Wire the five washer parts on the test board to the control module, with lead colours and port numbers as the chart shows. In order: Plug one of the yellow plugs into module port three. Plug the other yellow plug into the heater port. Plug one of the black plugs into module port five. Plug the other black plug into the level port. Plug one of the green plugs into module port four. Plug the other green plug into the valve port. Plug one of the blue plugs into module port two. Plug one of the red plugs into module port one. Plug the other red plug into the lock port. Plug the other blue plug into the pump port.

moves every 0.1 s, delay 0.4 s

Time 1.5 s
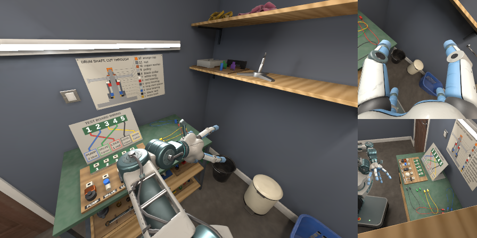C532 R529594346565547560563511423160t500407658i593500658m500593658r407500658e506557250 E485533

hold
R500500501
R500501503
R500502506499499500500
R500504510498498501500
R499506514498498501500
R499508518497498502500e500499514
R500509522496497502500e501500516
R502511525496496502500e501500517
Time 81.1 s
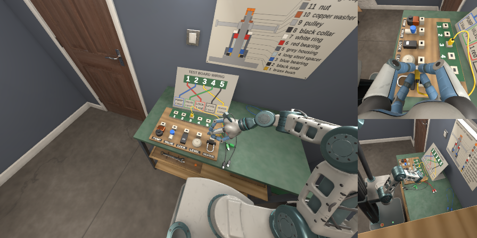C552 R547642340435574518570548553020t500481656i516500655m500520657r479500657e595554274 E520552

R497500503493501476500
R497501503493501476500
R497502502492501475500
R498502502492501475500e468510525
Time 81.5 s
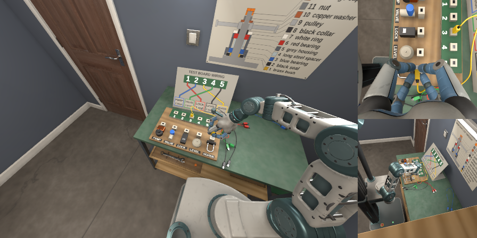C552 R547643341463592509583529548020t500481656i516500655m500520657r479500657e587551275 E520552

R497502502493500476500
R497503501493500476500
R497504501493501475500
R496504501493501475500
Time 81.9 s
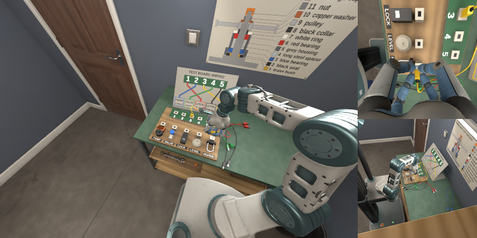C552 R547643342496600499589504545020t500481656i516500655m500520657r479500657e577551283 E520552

R497504500494500477500
R498505500494500479500
R499510500496500485500
R499514501498499491500
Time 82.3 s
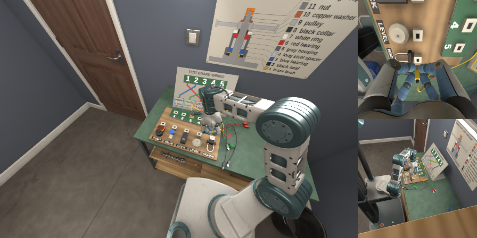C552 R548644343533593487586476545020t500481656i516500655m500520657r479500657e555556299 E520552

R502510501
R501504500
R500501500
hold
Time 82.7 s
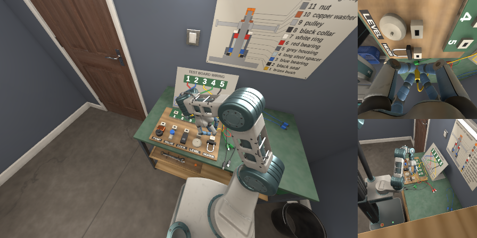C552 R547646343553582480579460546020t500481656i516500655m500520657r479500657e542559308 E520552

hold
hold
hold
hold
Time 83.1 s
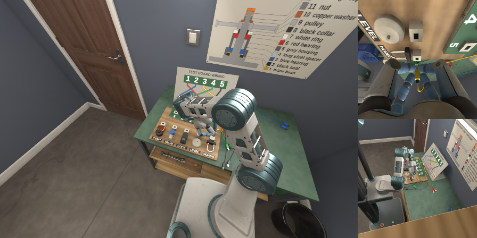C552 R547648344556580480577457547020t500481656i516500655m500520657r479500657e539561310 E520552

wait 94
R500505499500500499500
R500511499500500497500
R499513499
R499511500501499499500
R501507500
R500505500500500500500
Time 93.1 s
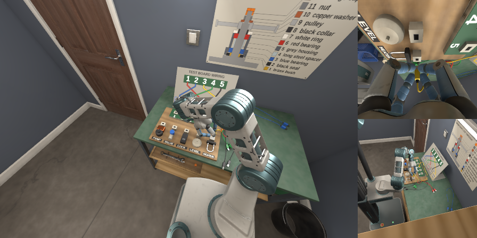C552 R547650343557580480577456547020t500481656i516500655m500520657r479500657e539562310 E520552

R499506500
R500507500
R501505500
hold
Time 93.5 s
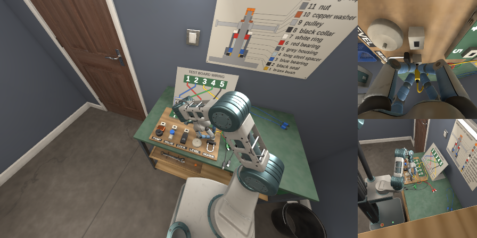C552 R547654343559579481575455547020t500481656i516500655m500520657r479500657e537565310 E520552

hold
hold
hold
hold
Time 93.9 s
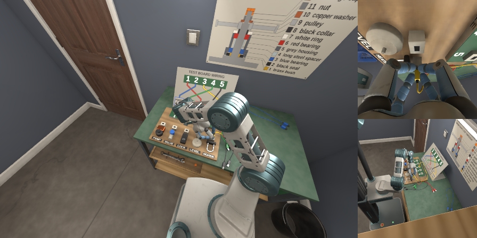C552 R547656343559578481575455547020t500481656i516500655m500520656r480500656e537566311 E520552

hold
hold
hold
hold
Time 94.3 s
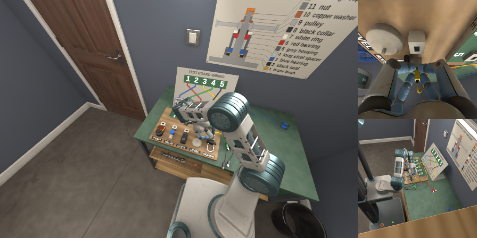C552 R547656343559578481575455547020t500481656i516500655m500520656r480500656e537566311 E520552

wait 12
R502501500500500501500t500504498i493500497m500488495r512500495
R502501500500500502500t500511494i483500490m500478488r522500488
R502501500500500503500t500516491i477500485m500471482r529500482
R502502500t500512493
R502504500t500504498i493500496m500479489r520500489
R501505500t500498501i503500501m500488494r512500494
R500504501t500492504i511500505m500497499r503500499
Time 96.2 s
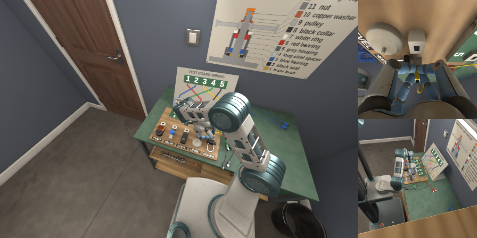C552 R547656343558579481576455547015t500485654i510500652m500519656r481500656e538566311 E520552

R501504501t500491504i513500506m500499500r501500500
R501504500r501500500
Rt500504498i495500497m500487494r513500494
R501501500t500514493i480500488m500475486r525500486
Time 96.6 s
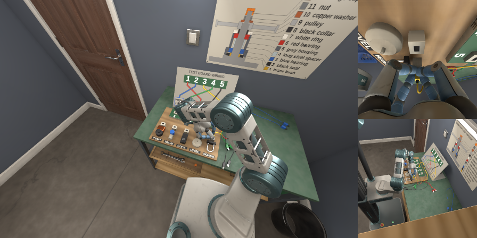C552 R548657343557580481577457547013t500487652i506500650m500519656r481500656e539566310 E520552

Rt500517491i474500484m500470482r529500482
Ri482500488
Rt500503498i494500496m500479488r521500488
Rt500497501i503500502m500488494r512500494
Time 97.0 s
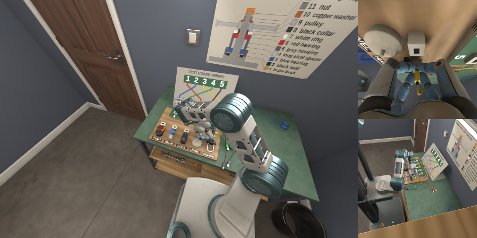C552 R548658343557580481577457547021t500480656i517500655m500520657r480500656e539566310 E520552

Rt500491504i512500506m500497499r503500499
Rt500491504i513500506m500499500r501500500
Rt500494503i510500504m500497499r503500499
Rt500506497i493500495m500484492r515500492
Rt500515492i478500487m500473484r527500484
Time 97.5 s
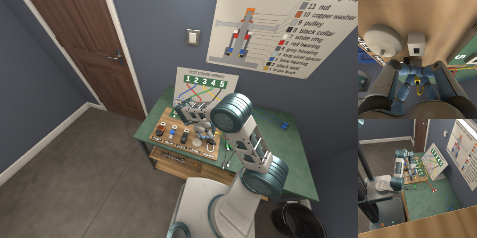C552 R548658343557580481577457547014t500486653i507500650m500519656r481500656e539566310 E520552

Rt500517491i475500485m500471482r529500482
Rt500510495i484500491m500473483r527500484
Rt500502499i497500498m500481489r519500490
Rt500496502i505500503m500490495r510500495
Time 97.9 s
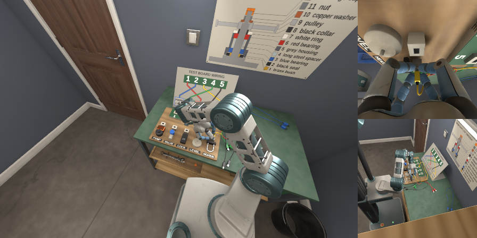C552 R548658343557580481577457547020t500480655i516500654m500520656r480500656e539566310 E520552

Rt500490505i514500507m500499500r501500500
Rt500491504i513500506m500499500r501500500
Rt500496502i507500503m500496498r504500499
Rt500508496i490500494m500483491r517500491
Rt500515491i476500485m500472483r528500483
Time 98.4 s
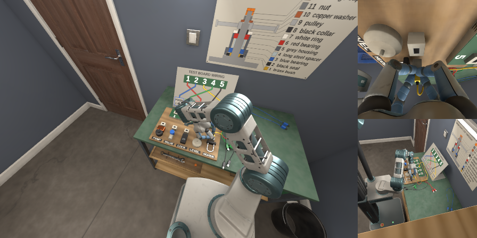C552 R548658343557580481577457547013t500487652i507500650m500519656r481500656e539566310 E520552

Rt500516491i476500485m500471482r529500482
R500500500t500510494i485500490
R500499500t500503499i495500497m500480489r520500489
R500498500500500502500t500492503i510500504m500496497r505500497
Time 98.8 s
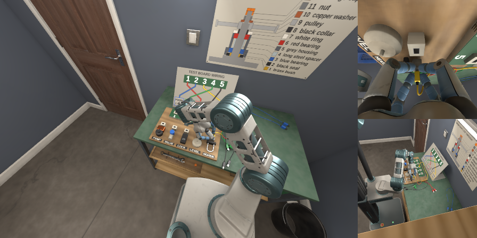C552 R548658343557580481577457547019t500481655i516500654m500520656r480500656e539566310 E520552

R503494499503500509500t500485506i521500508m500507501r494500501
R506490498506500516500t500485506i521500508m500508502r493500502
R508487496507500520500m500508502r493500502
R507487497507500521500t500497501
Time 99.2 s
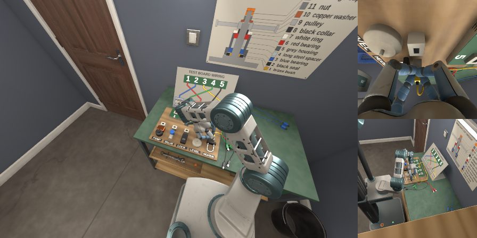C552 R548658343557580481577457547011t500488651i505500648m500518656r481500656e539566310 E520552

R506488498507500521500i502500501m500502500r498500500
R507488497507500522500m500499500
R507488497507499522500t500501500r501500500
R506489497506500521500t500506500i495500500m500494500r506500500
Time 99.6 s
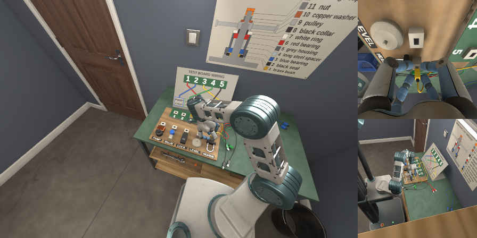C552 R549655343540591487584469545034t500473658i525500656m500525657r475500657e554560301 E520552

R504494498504500513500t500512500i488500500m500488500r512500500
R502498499501500506500t500513500m500487500r512500500
R500501500t500506500i489500500m500492500r511500500
R500502501t500506500i495500500m500494500r505500500
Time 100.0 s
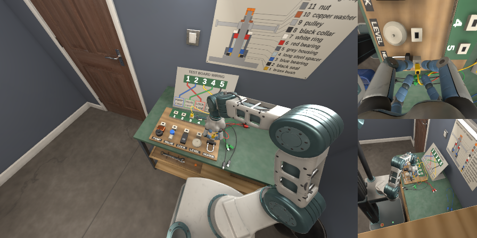C552 R551650342512599498589491544035t500473658i527500657m500527658r473500657e572554286 E520552

R500504500t500503499i498500499m500496498r502500499
R500506500t500508497i492500496m500489495r508500496
R500507500t500501500i498500500m500498500r501500500
R500509500i501500500m500499500
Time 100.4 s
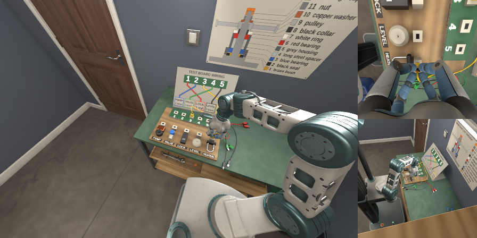C552 R552649341500600501590500544012t500485658i516500658m500516658r485500658e577552281 E520552

R500511500t500503499i497500499m500496498r504500498
R500512500t500506497i492500496m500491496r509500496
R500509500t500505497i493500496m500493496r507500496
Rt500504498i495500497m500493497r506500497
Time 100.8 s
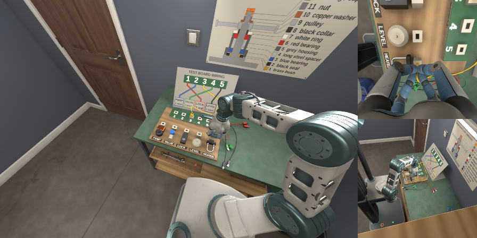C552 R552651342499600501590500544004t500489657i511500656m500511657r488500657e577553282 E520552

R500505500
R500501500i495500498m500494497
R500498500t500497500i502500500m500501499r499500499
R500497499t500487501i514500501m500514501r486500501
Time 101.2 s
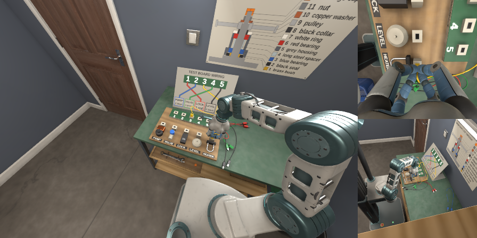C552 R552652342499600501590500544004t500489657i511500656m500512657r489500657e577553283 E520552

R500495499t500482501i522500501m500522501r478500501
R500496500t500481500i521500501m500523501r479500501
R500496500t500487500
R500497500m500506500
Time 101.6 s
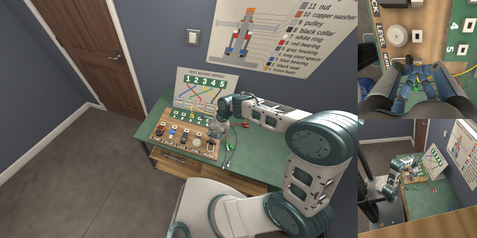C552 R552652342499600500590500544004t500489657i511500656m500512657r488500656e577553282 E520552

R500498500
hold
hold
hold
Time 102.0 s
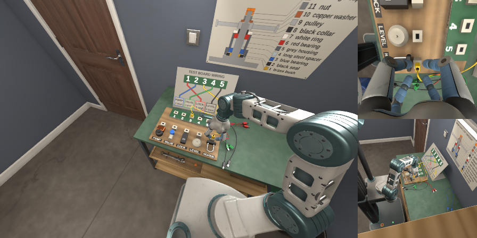C552 R552650341499600500590500544046t500468657i533500657m500534658r468500657e577553281 E520552

R501481500
R502462499499499500500
R506456496495495502500
R512462493491491504500
R518477489487487506500
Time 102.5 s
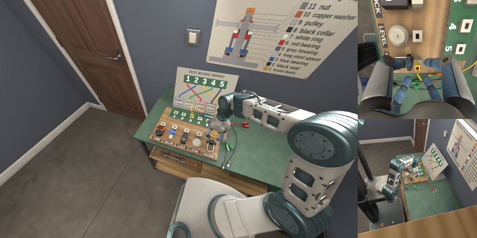C552 R552649342499600500590500544050t500466657i535500657m500535658r465500657e577552281 E520552

R521492485485485509500
R522500483485484512500
R521502481486484514500
R519502479487485516500
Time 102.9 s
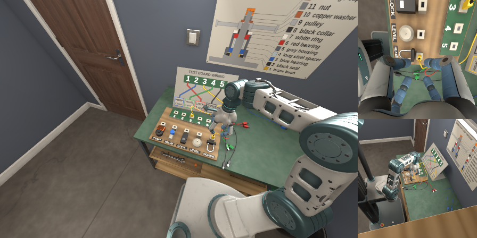C552 R554633340496600494587506550050t500466657i535500657m500535658r465500657e581550278 E520552

R516502479488486518500
R515502480490486519500
R513502480492487520500e512504523
R511502481494489520500e509502519
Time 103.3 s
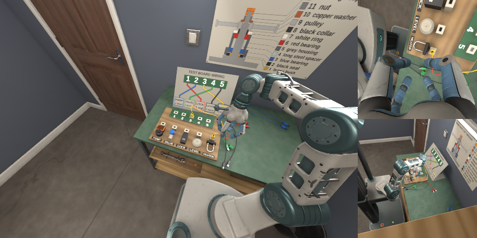C552 R562631332485595473570529565050t500466657i535500657m500535658r465500657e588551287 E520552

R509502484495490520500e504500517
R507502486497492517500e499498515
R505501489499493515500e496498511
R504501490500494513500e494500511
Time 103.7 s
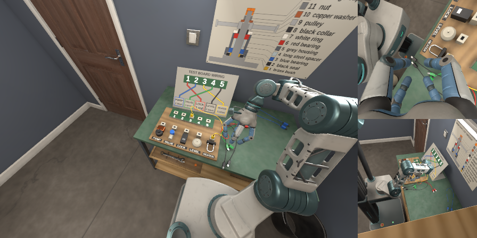C552 R569631323468584457545554572050t500466657i535500657m500535658r465500657e593553296 E520552

R504502490500495513500e494502511
R505506488502494516500e504506509
R506512487503493519500e516509506
R507524490503495517500e521508502
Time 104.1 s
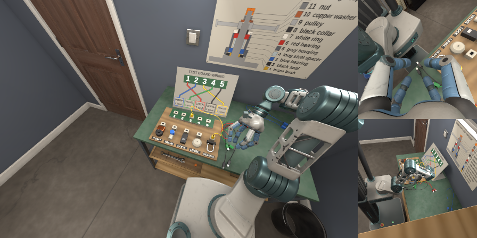C552 R572631317453572449520565574050t500466657i535500657m500535658r465500657e594552302 E520552

R505535493503497512500e523509501
R503539495504498508500
R503536496503498504500
R502530499502499502500
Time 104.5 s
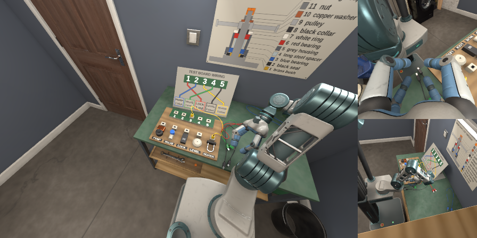C552 R573633312441560446497565576050t500466657i535500657m500535658r465500657e596554305 E520552

R500517500
R500505500
hold
R500500500501500499500
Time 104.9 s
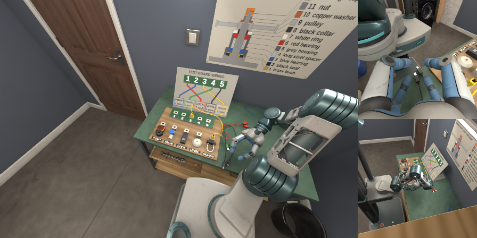C552 R575649310434552446485561578050t500466657i535500657m500535658r465500657e606561308 E520552

hold
hold
R493513495t500505500i495500500m500495500r504500500
R487525491500501500500
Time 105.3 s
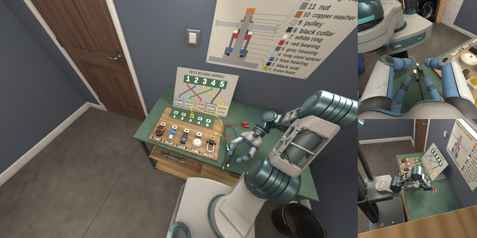C552 R575653310434552446484560578050t500466657i535500657m500535658r465500657e608563310 E520552

R490519492t500505500m500495500r504500500
R497507497t500501500i499500500m500499500r501500500
Rt500503498i495500498m500495498r505500498
R500501500t500501500i498500500m500498500r503500500
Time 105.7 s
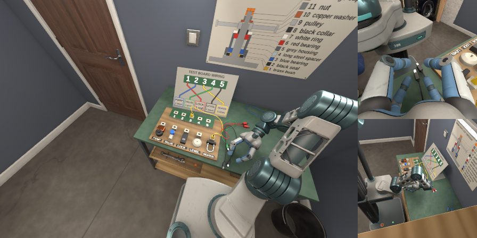C552 R574656309434553447484560579049t500466657i534500657m500534658r466500657e608563310 E520552

R500509500t500503499i496500499m500495499r504500499
R499517499t500502501i498500501m500497501r502500501
R500514500t500505501i496500501m500496501r504500501
R501506501t500502500i496500499m500497499r504500499
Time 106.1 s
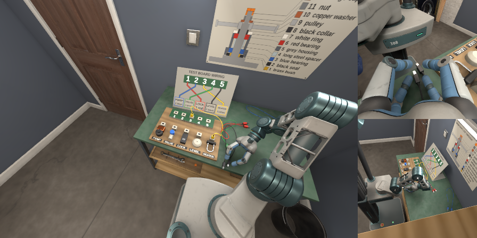C552 R571661307433553447485560579040t500471657i530500657m500530657r470500657e609565311 E520552

R501502501t500504499i493500498m500494498r507500498
Rt500504498i493500497m500493497r507500497
R500501501r506500498
Ri497500499m500496499
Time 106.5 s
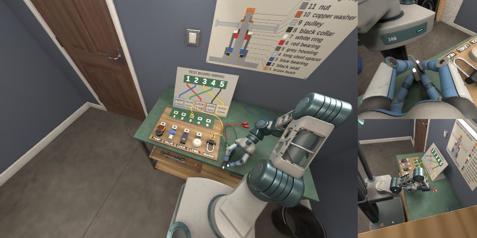C552 R571666307433553447485560579032t500474657i526500657m500525657r473500657e610568313 E520552

R500500500r504500499
hold
hold
R500498500
